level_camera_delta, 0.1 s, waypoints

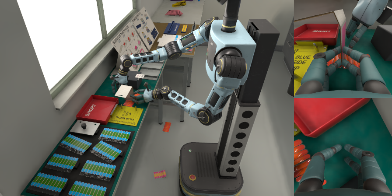R -222 851 1203, -33 93 -15, -66 -11 75, 5, tips 18 -11 131, 19 11 131, -19 11 131, -19 -71 128. L -113 841 1128, -93 29 23, 24 0 97, 0, tips 18 4 129, 19 -7 131, -19 -7 131, -19 3 129. Base. Camera 1675, -2 60 80, 100 3 0

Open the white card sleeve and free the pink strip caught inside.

R502505499501499499499i500500500m500500500r500483490 L495500503t500471479i500540465m500542465r500461465 B500500500
